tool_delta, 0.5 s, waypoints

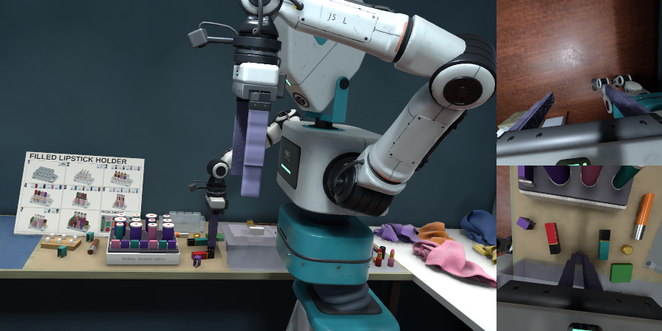R -73 576 1600, 0 100 -1, -22 1 98, 17. L 8 148 706, 0 100 0, -14 0 99, 128. Base. Camera 1390, 2 18 98, 100 -9 0

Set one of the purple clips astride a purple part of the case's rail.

R545479420500500500483 B500500500
